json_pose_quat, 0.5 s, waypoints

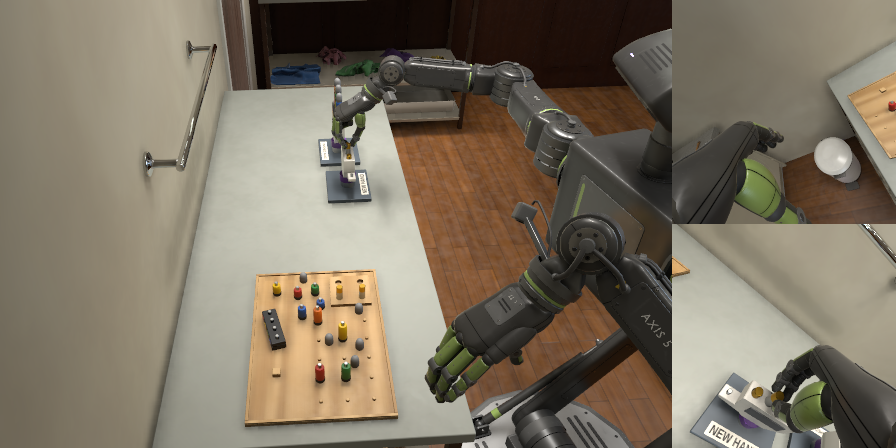R 349 -681 155, 3 -1 -100, 98 -20 4, 4, tips 14 36 124, 25 57 125, 6 54 125, -10 43 56, -22 42 51. L 455 223 336, 0 0 -100, -100 0 0, 96, tips 15 12 123, 21 -106 124, 4 -106 125, -13 -107 122, -28 -104 102. Base. Camera 758 646 949, -21 -76 -61, -96 28 -1
{"right": {"position": [0.349, -0.681, 0.155], "rotation": [0.015, 0.774, 0.633, 0.009], "gripper": 0.004, "thumb": [0.014, 0.036, 0.124], "index": [0.025, 0.057, 0.125], "middle": [0.006, 0.054, 0.125], "ring": [-0.010, 0.043, 0.056], "little": [-0.022, 0.042, 0.051]}, "left": {"position": [0.455, 0.223, 0.336], "rotation": [0.000, -0.707, 0.707, 0.001], "gripper": 0.096, "thumb": [0.015, 0.012, 0.123], "index": [0.021, -0.106, 0.124], "middle": [0.004, -0.106, 0.125], "ring": [-0.013, -0.107, 0.122], "little": [-0.028, -0.104, 0.102]}, "base": [0.000, 0.000, 0.000]}

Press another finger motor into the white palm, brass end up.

{"right": {"position": [0.349, -0.680, 0.136], "gripper": 0.000, "thumb": [0.016, 0.048, 0.120], "index": [0.022, 0.048, 0.122], "middle": [0.006, 0.052, 0.123], "little": [-0.021, 0.041, 0.051]}}
